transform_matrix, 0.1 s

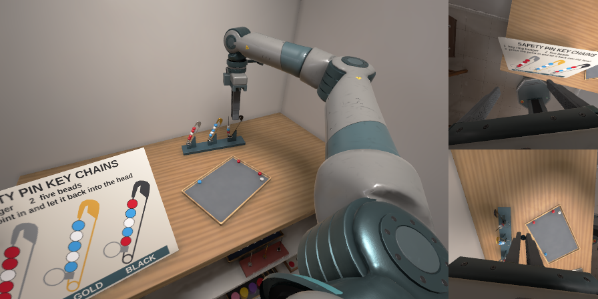R 572 -630 1019, -1 2 -100, -77 63 2, 14. L 514 94 1172, 0 0 -100, 0 -100 0, 128. Base. Head -48 37. Camera 114 -67 1402, 54 -59 -60, -74 -67 0
right matrix: -0.635 -0.773 -0.007 0.572 -0.773 0.635 0.018 -0.630 -0.010 0.017 -1.000 1.019; gripper: 0.014
left matrix: 1.000 0.001 -0.001 0.514 0.001 -1.000 0.002 0.094 -0.001 -0.002 -1.000 1.172; gripper: 0.128
base: 0.000 0.000 0.000
head: -0.831 0.643

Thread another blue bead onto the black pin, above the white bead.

right matrix: -0.558 -0.830 -0.004 0.624 -0.830 0.558 0.000 -0.665 0.002 0.003 -1.000 1.027; gripper: 0.011
left matrix: 1.000 0.001 -0.001 0.514 0.001 -1.000 0.000 0.094 -0.001 0.000 -1.000 1.172
